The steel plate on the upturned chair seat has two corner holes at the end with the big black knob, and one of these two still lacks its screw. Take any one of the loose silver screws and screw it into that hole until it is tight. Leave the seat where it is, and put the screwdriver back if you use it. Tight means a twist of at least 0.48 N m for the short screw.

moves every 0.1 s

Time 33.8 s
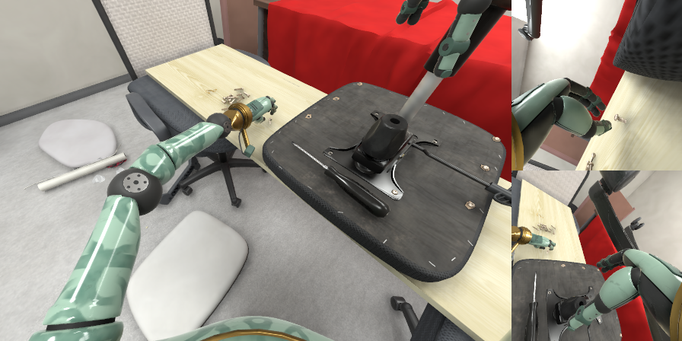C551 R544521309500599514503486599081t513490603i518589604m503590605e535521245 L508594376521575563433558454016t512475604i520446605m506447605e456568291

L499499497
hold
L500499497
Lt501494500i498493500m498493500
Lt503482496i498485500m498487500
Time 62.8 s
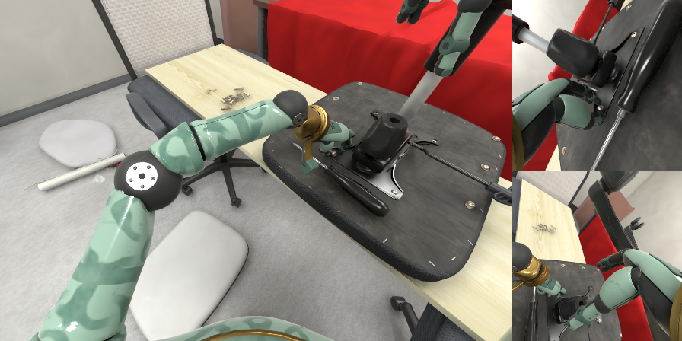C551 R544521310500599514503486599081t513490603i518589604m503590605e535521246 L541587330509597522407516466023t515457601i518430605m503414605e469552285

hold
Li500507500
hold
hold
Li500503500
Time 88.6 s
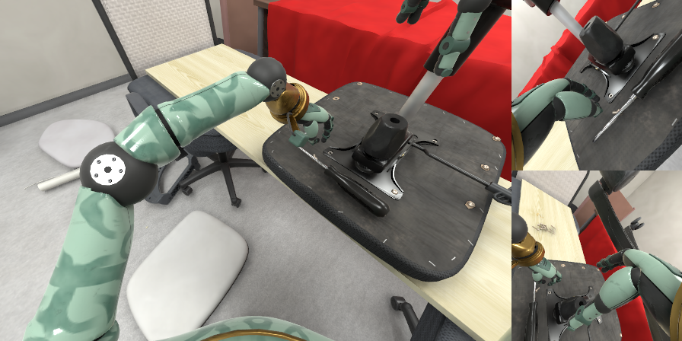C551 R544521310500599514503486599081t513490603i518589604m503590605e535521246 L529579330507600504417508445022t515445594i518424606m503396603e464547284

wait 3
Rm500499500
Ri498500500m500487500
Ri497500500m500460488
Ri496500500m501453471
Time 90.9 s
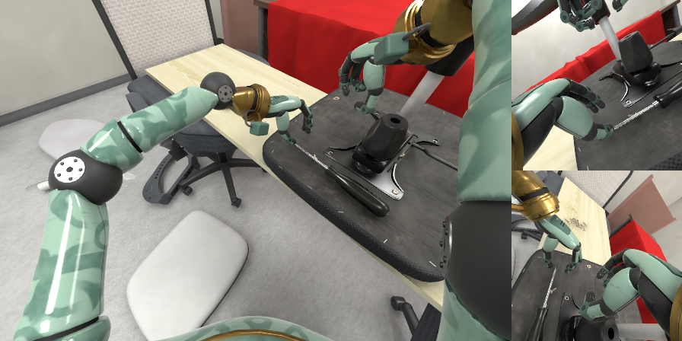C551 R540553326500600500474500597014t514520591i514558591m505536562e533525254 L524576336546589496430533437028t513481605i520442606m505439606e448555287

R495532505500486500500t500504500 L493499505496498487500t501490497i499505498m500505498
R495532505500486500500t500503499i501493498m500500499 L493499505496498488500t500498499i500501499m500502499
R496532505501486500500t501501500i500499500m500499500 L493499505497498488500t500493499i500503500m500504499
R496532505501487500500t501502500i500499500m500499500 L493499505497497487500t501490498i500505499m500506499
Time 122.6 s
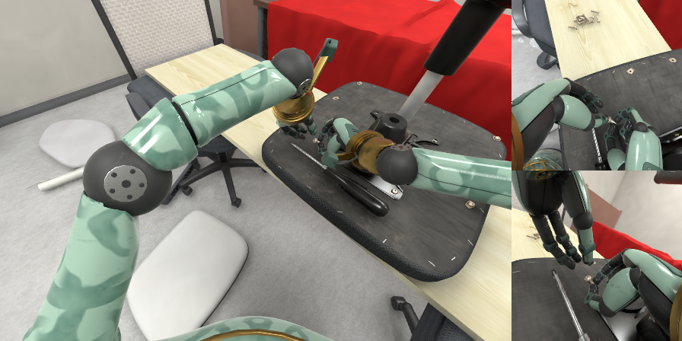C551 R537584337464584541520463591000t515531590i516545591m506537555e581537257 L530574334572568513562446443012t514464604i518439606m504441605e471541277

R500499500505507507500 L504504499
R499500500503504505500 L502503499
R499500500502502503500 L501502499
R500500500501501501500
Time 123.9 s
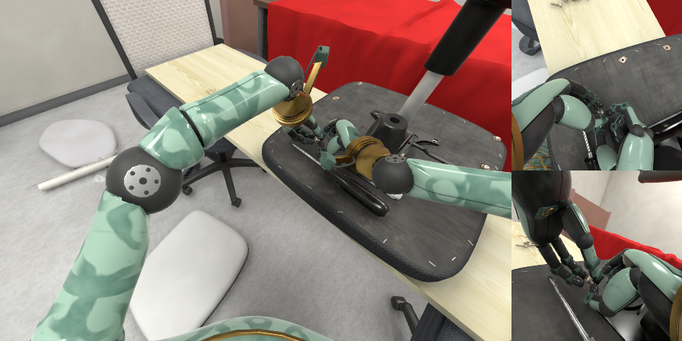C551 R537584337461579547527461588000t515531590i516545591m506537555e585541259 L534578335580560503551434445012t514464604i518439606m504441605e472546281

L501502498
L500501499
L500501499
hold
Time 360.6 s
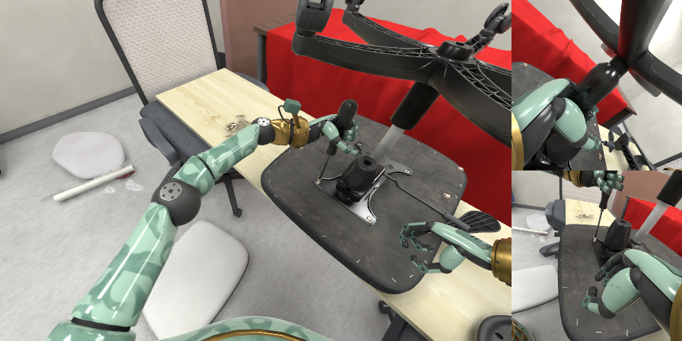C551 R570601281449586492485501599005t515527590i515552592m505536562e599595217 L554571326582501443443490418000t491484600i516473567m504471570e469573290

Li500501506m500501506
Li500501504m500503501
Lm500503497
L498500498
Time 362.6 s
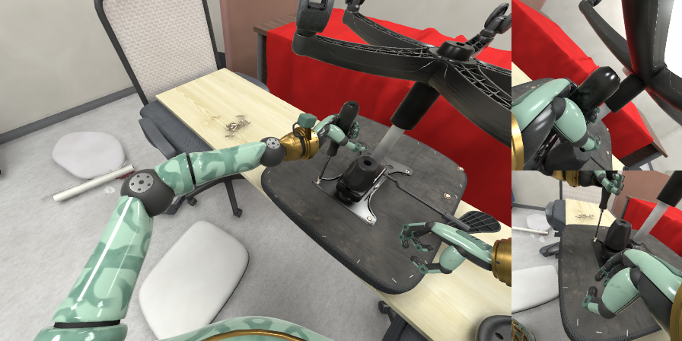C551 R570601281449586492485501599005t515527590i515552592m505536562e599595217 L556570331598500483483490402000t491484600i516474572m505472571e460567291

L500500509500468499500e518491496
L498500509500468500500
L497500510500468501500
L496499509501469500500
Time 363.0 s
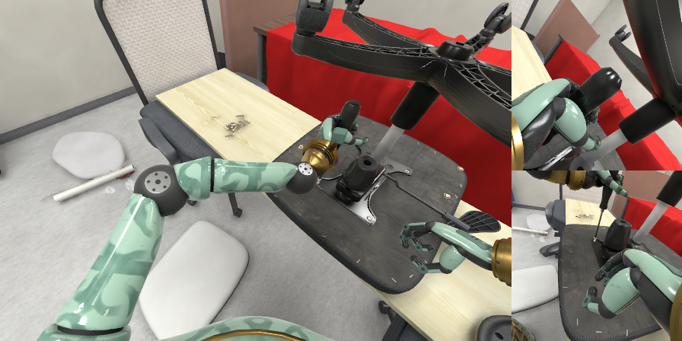C551 R570601281449586492485501599005t515527590i515552592m505536562e599595217 L556571336597500524524490404000t491484600i516474572m505472571e469563289

L496499506501475500500
L497500504500482500500
L497500502500490500500
hold
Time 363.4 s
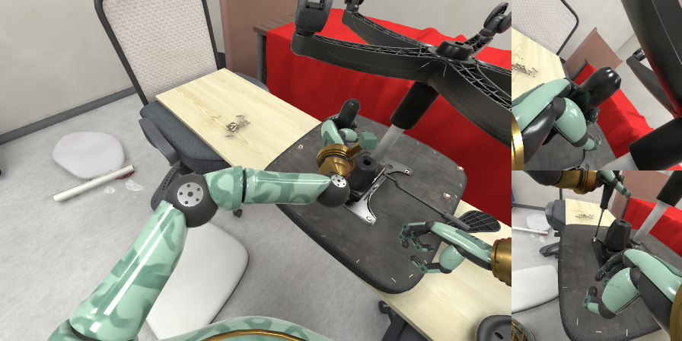C551 R570601281449586492485501599005t515527590i515552592m505536562e599595217 L554571340583500555555491417000t491484600i516474572m505472571e478563285

hold
hold
hold
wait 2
L500500500
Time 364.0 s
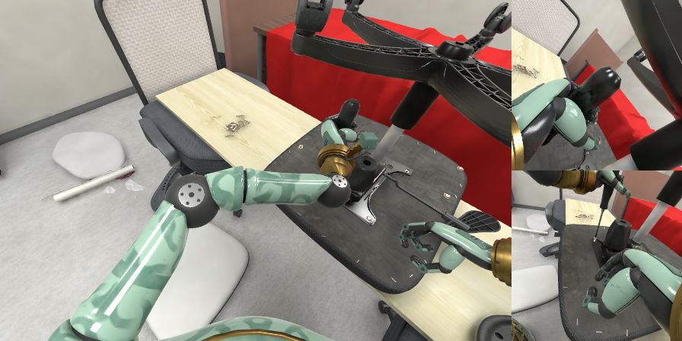C551 R570601281449586492485501599005t515527590i515552592m505536562e599595217 L554571340583500556556491417000t491484600i516474572m505472571e479563285

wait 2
L498499499
hold
Li500499494m499501490
hold
Li500499494m500500491
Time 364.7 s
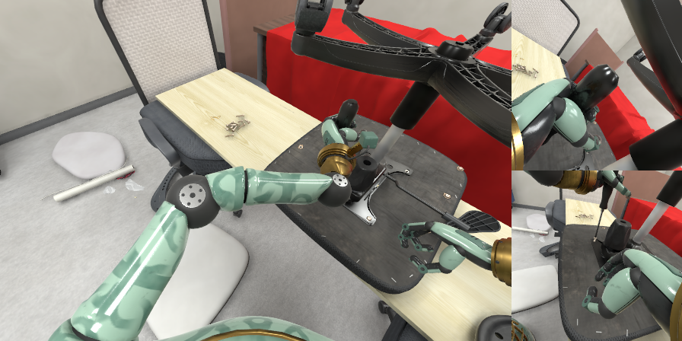C551 R570601281449586492485501599005t515527590i515552592m505536562e599595217 L554571341583500556555491417000t491484600i516473567m505473564e479564285

Li500498494m500498493
Li500498495m500498494
Li500498495m500498493
Li500498495m500498493
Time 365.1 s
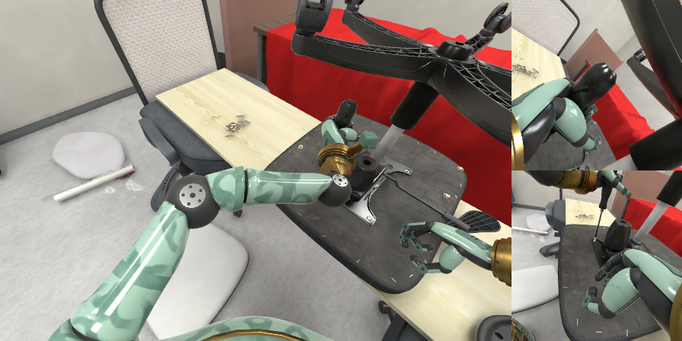C551 R570601281449586492485501599005t515527590i515552592m505536562e599595217 L554571341583500556555491417000t491484600i516471562m505472560e479564285

Li500498494m500498493
Li500498494
Li500498494
Li500498494
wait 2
L499500497500505499500
L500500495500512499500
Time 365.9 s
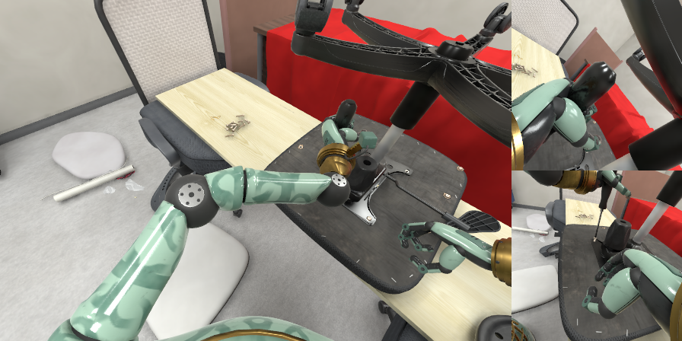C551 R570601281449586492485501599005t515527590i515552592m505536562e599595217 L555571340585500553553491416000t491484600i516471561m505472559e478563286

L501501493500519500500
L502501492500524500500
L501501491500526500500
L500502491499527499500
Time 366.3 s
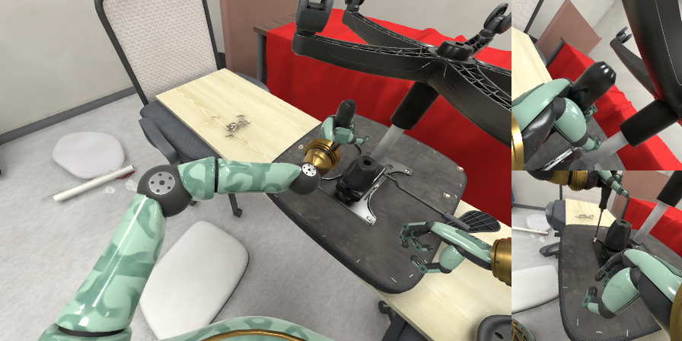C551 R570601281449586492485501599005t515527590i515552592m505536562e599595217 L556571336597501523523491403000t491484600i516471561m505472559e467563289

L500501490500527499500
L499501490500527500500
L498501491500527500500
L497501491500527499500
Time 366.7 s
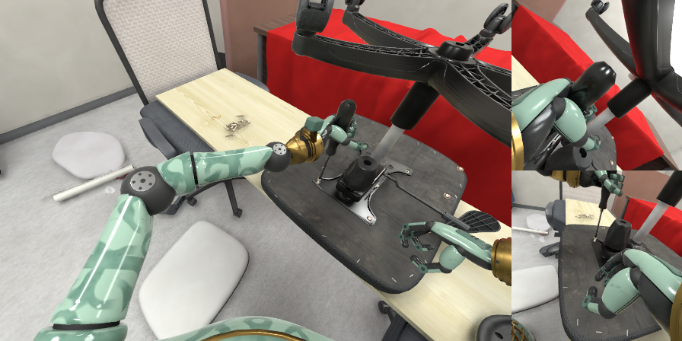C551 R570601281449586492485501599005t515527590i515552592m505536562e599595217 L557571331598501482482490402000t491484600i516471561m505472559e461567291

L495501491499527499500
L495501492499526499500
L496501493500521499500
L496501494500515499500
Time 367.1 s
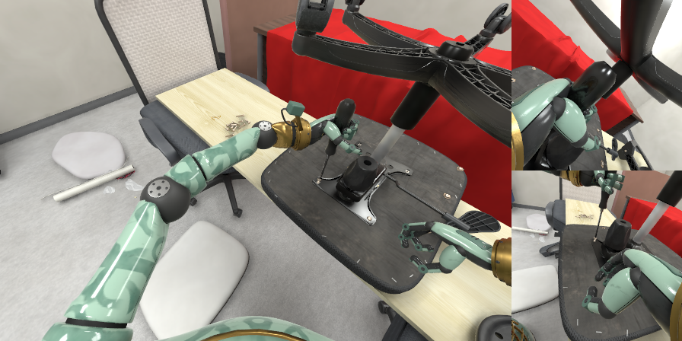C551 R571601281449586492485501599005t515527590i515552592m505536562e599595217 L555571328587501450451490414000t491484600i516471561m505472559e467572291

L497501496499509499500
hold
hold
hold
Lt501501500i500502504m500501507
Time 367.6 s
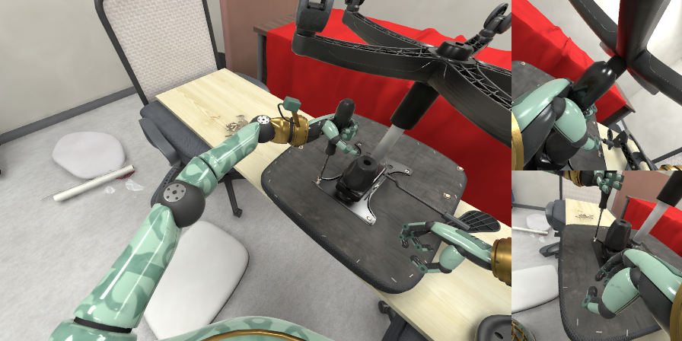C551 R570601281449586492485501599005t515527590i515552592m505536562e599595217 L554571326581501441441490420000t491484600i516471561m505472559e471573290

L499501498i500502506m500499510
Li500501506m500497512
Li500500506m500496511
Li500500506m500501506
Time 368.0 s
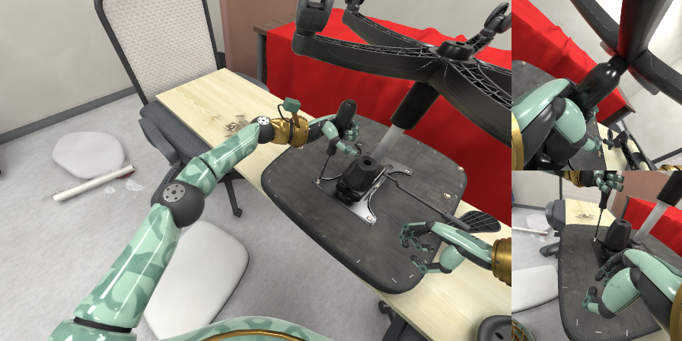C551 R570601281449586492485501599005t515527590i515552592m505536562e599595217 L554571326581501441441489420001t492485600i516473568m505470572e471573289

Li500501504m500504501
Lm500503497
Li500501500
hold
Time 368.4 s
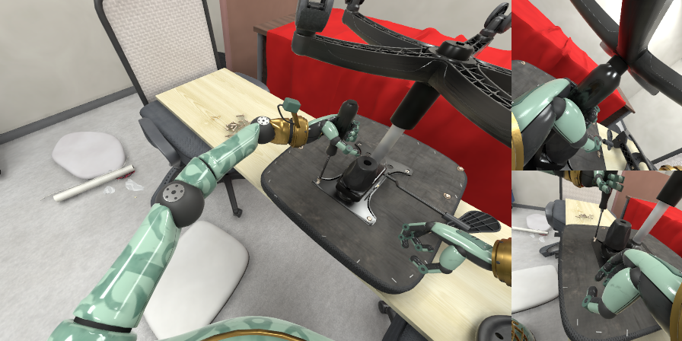C551 R570601281449586492485501599005t515527590i515552592m505536562e599595217 L554571326581500441441490420000t492485600i516474572m505473572e471573290

hold
Lm500499500
hold
L498500497
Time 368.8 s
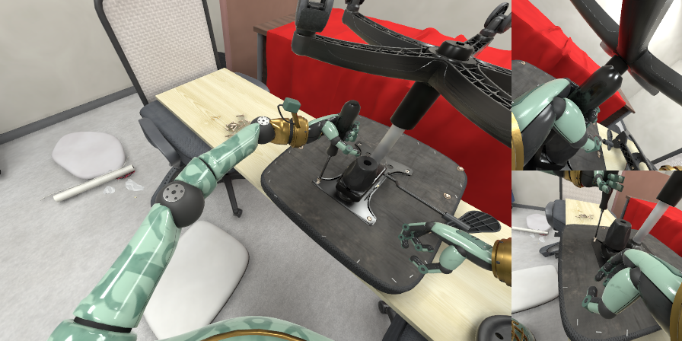C551 R570601281449586492485501599005t515527590i515552592m505536562e599595217 L554571326581500441441489420000t492485600i516474572m505472571e471573289

L497500496
hold
hold
hold
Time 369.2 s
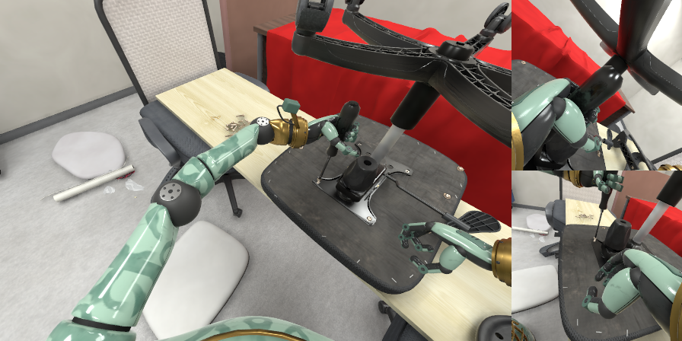C551 R570601281449586492485501599005t515527590i515552592m505536562e599595217 L554571326581500441442489420000t492485600i516474572m505472571e470573290

L500499500501493500500
L502499502501485500500
L502499504500477499500
L502498506500471499500
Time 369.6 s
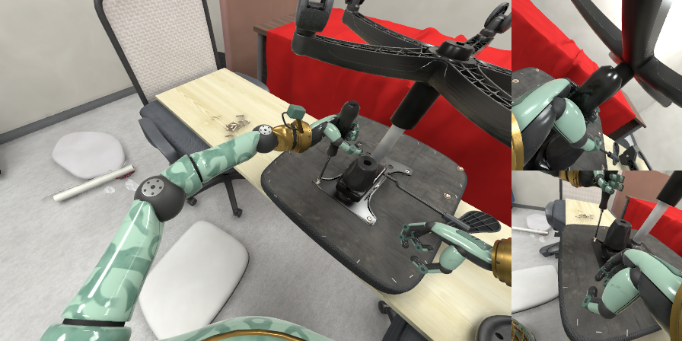C551 R570601281449586492485501599005t515527590i515552592m505536562e599595217 L555571328591500459459490409000t492485600i516474572m505472571e462572291

L502499508500469500500
L501499509500468500500
L500499509500468500500e517483494
L498500510501468500500
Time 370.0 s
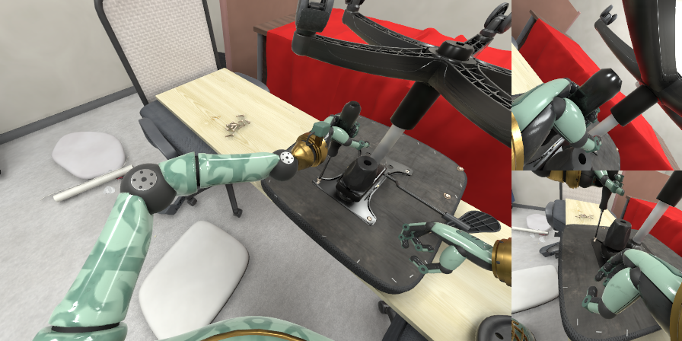C551 R570601281449586492485501599005t515527590i515552592m505536562e599595217 L556570333600500500500490401000t492485600i516474572m505472571e463563290

L497500510500467500500
L496499509500468500500
L496499506500474500500
L497500504500482500500
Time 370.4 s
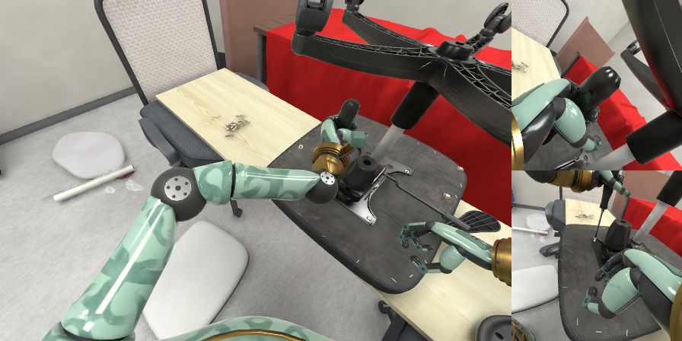C551 R570601281449586492485501599005t515527590i515552592m505536562e599595217 L555571339589500545545490411000t492485600i516474572m505472571e476561286

L497500502500490500500
hold
hold
hold
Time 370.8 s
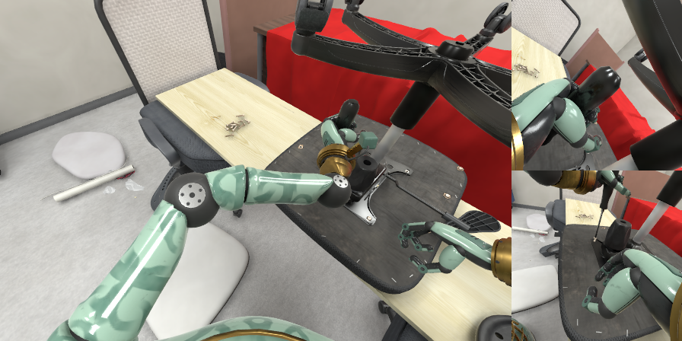C551 R570601281449586492485501599005t515527590i515552592m505536562e599595217 L554571340583500556556490418000t492485600i516474572m505472571e479562285

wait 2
L499499499
L500499500
hold
L498500499
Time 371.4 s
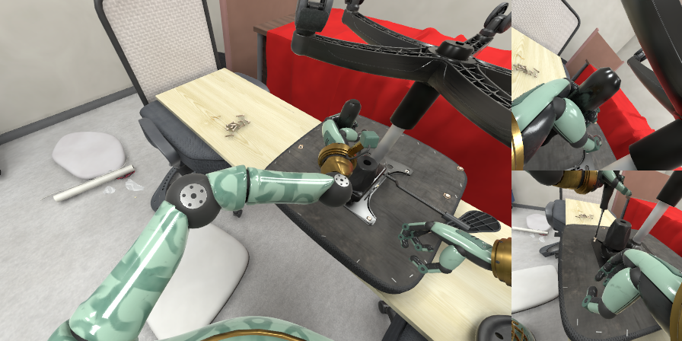C551 R570601281449586492485501599005t515527590i515552592m505536562e599595217 L555570341583500556556490418000t492485600i516474572m505472571e480562284

hold
hold
Li500499494m500500492
Lm500501490
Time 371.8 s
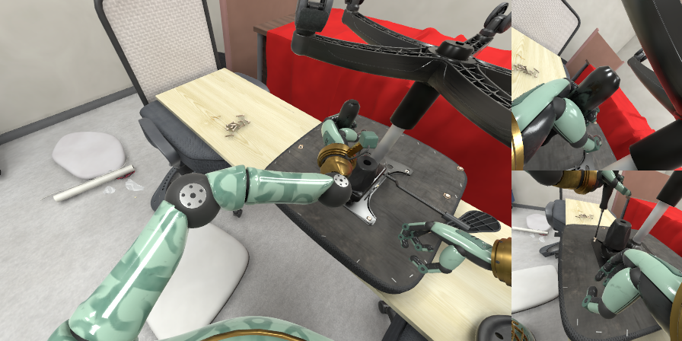C551 R570601281449586492485501599005t515527590i515552592m505536562e599595217 L554571341583500556556490418000t492485600i516474569m505472567e479562284

Li500499494m500501490
Li500498494m500499491
Li500498494m500499491
Li500498494m500499491
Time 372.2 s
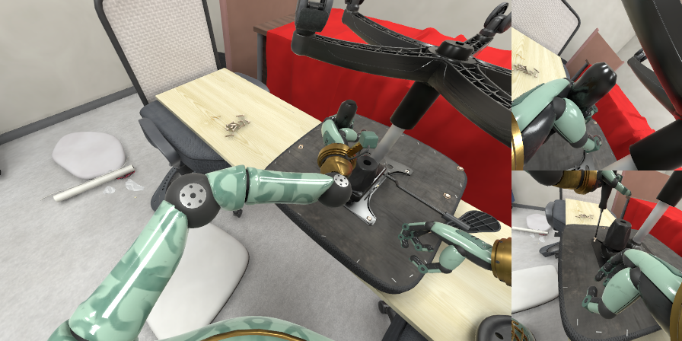C551 R570601281449586492485501599005t515527590i515552592m505536562e599595217 L554571341583500556556490418000t492485600i516472563m505472561e479562284

Li500498494m500499491
hold
Li500498494
Lm500498493
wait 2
L500500497500506500500
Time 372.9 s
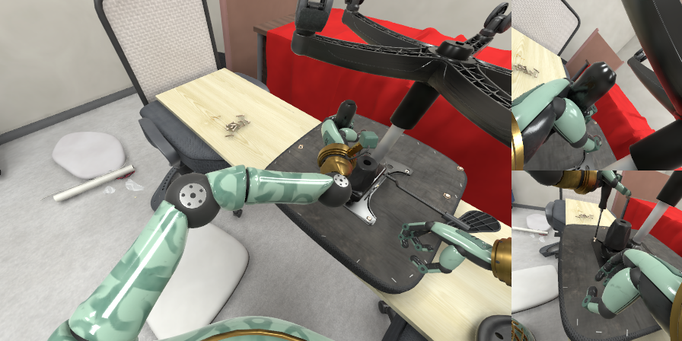C551 R570601281449586492485501599005t515527590i515552592m505536562e599595217 L555571340584500555555490417000t492485600i516472561m505473559e479562284

L501500495500512500500
L501501493500519499500
L501501492500524499500
L501501491500526500500
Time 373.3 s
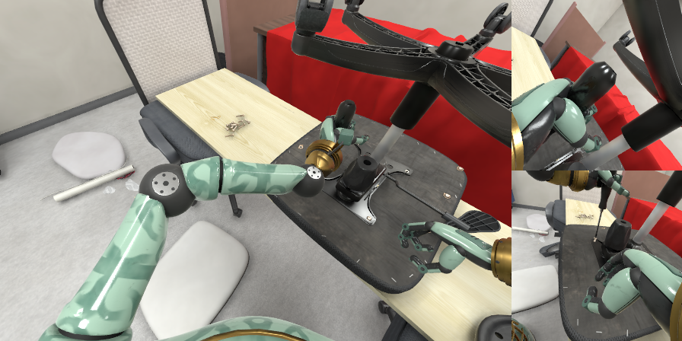C551 R570601281449586492485501599005t515527590i515552592m505536562e599595217 L556571338595500532532490406000t492485600i516472561m505473559e471561288

L501502491500527500500
L500501490500527499500
L499501490500527499500
L497501491500528500500
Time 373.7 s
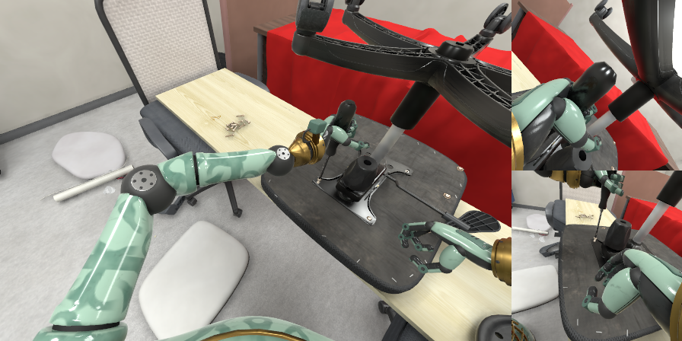C551 R570601281449586492485501599005t515527590i515552592m505536562e599595217 L557571333600500492493490401000t492485600i516471561m505473559e462565291

L496501491500528500500
L496501491499527499500
L495501491499526499500
L495501493500521499500
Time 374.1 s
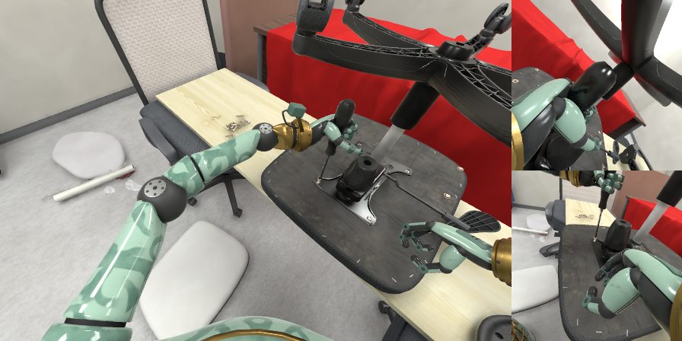C551 R571601281449586492485501599005t515527590i515552592m505536562e599595217 L555571328589501453454490412000t492485600i516471561m505473559e464573291

L496501494500515499500
L497501496500508499500
L498501497500503499500
hold
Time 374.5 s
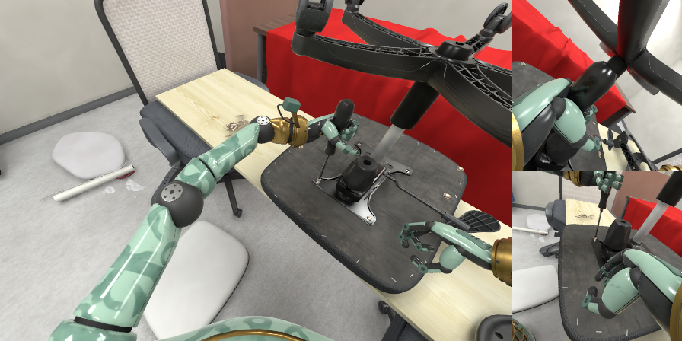C551 R570601281449586492485501599005t515527590i515552592m505536562e599595217 L554571326581501441442490419000t492485600i516471561m505473559e470573290

hold
Lt499499500i500502505m500502507
Li500502506m500499510
Li500501506m500497512
Lt499500500i500501507m500496513
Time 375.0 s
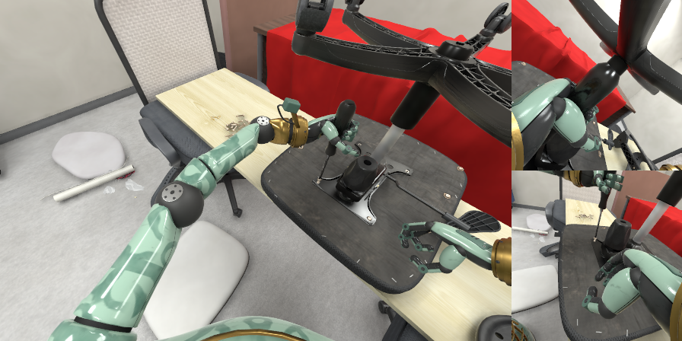C551 R570601281449586492485501599005t515527590i515552592m505536562e599595217 L554571326581501441442490419000t491484600i516473567m505472568e470574290

Li500500506m500501506
Li500501505m500503501
Li500500501m500502497
Lm500500497
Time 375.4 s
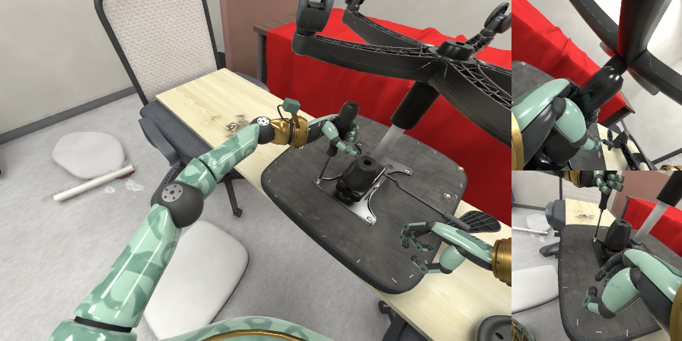C551 R570601281449586492485501599005t515527590i515552592m505536562e599595217 L554571326581500441442490419000t490484600i516474573m505473572e470574290

Li500500499
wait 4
L498500497
hold
L498500497
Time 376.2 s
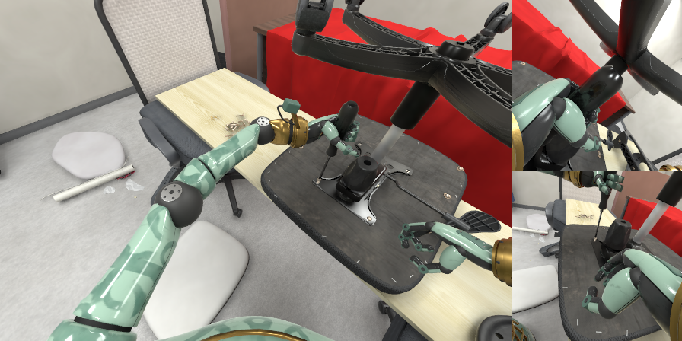C551 R570601281449586492485501599005t515527590i515552592m505536562e599595217 L554571326581500441442490419000t490484600i516474572m505473571e470574290

hold
hold
L500499500500491500500
L502499503500482500500
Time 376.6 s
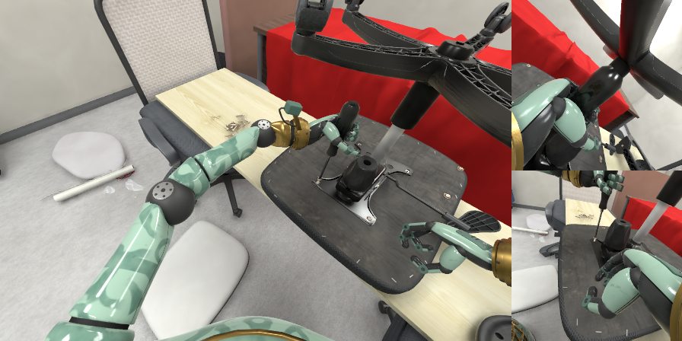C551 R570601281449586492485501599005t515527590i515552592m505536562e599595217 L554571327586501449449490414000t490484600i516474572m505473571e467574291

L502498506500473500500
L503498508500466499500
L502498509500462499500
L500499511500460500500e522473492
